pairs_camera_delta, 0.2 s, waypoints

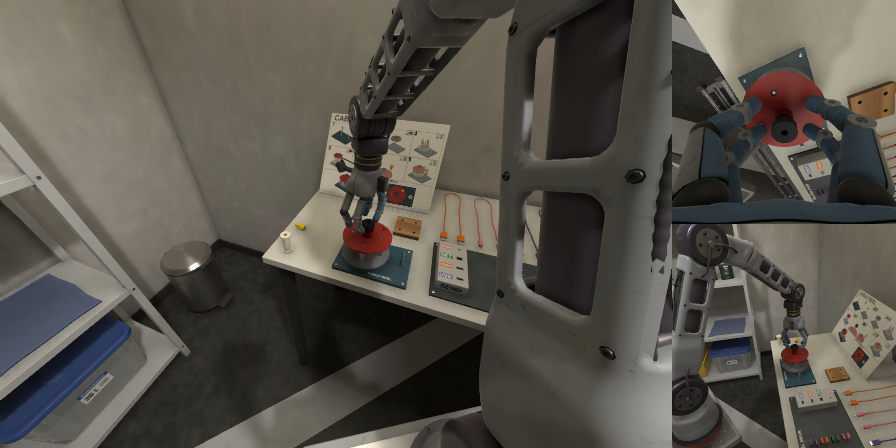R 69 -11 624, 0 78 62, 67 -46 58, 48, tips 18 -32 146, 18 32 146, -18 31 147, -18 -29 147. Base. Head -10 39. Camera 514, 0 -78 -63

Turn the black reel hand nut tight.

position x=-4 y=+5 z=-7 rotation rx=+0.0 ry=-24.3 rz=-19.1 grip=+1 thumb thumb_x=+0 thumb_y=+0 thumb_z=+0 index index_x=+0 index_y=+0 index_z=+0 middle middle_x=+0 middle_y=+1 middle_z=+0 ring ring_x=+0 ring_y=+0 ring_z=+0 | base forward=+0 left=+0 turn_left=+0.0
